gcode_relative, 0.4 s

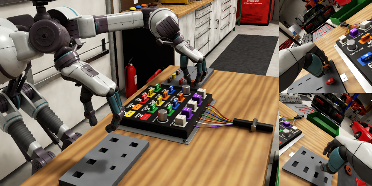R 804 -375 142, 0 0 -100, 99 11 0, 37, tips 22 30 153, 33 87 155, 9 86 154. L 790 254 44, 5 0 -100, -99 -11 -5, 10, tips 21 -43 153, 34 -74 154, 9 -73 155. Base. Camera 1289 -915 525, -51 76 -39, 84 54 -4

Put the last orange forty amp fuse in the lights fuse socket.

T1 G91 G1 X0.0 Y0.0 Z0.0 A0.0 B0.0 C0.0 S37.2
T2 G91 G1 X-0.1 Y-1.2 Z13.2 A0.0 B0.0 C0.0 S0.0
T2 M100 (thumb) 0.6 -5.1 -1.6
T2 M100 (index) 0.6 1.6 0.1
T2 M100 (middle) -0.4 1.9 -1.1
